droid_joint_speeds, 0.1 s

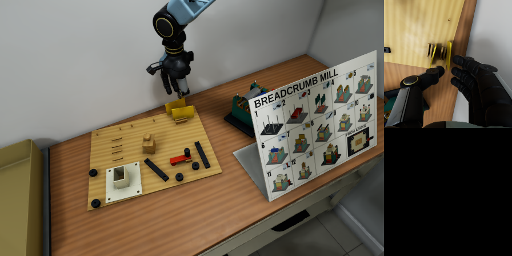R joints 15 57 35 84 -45 44 37, 864 90 125, 14 0 -99, 99 0 14, 15, tips 0 -20 175, 30 19 178, 0 18 178, -30 19 178. Torso joints 625. Base. Camera 220 311 653, 62 -25 -74, -45 -89 -8

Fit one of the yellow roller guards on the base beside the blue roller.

[-0.13, 0.15, -0.03, -0.24, 0.04, 0.11, 0.01, 0.89, 0.000, 0.000, 0.000, 0.000, 0.000, 0.000, 0.000, 0.000, 0.000, 0.000, 0.000, 0.000, 0.000, 0.000, 0.000, 0.00]
